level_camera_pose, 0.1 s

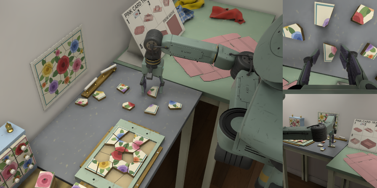R 42 938 1064, 0 100 0, -98 0 21, 62. Base. Camera 976, 0 67 74, 100 1 0
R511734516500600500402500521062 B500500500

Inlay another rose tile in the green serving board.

R510737516500600500402500521050
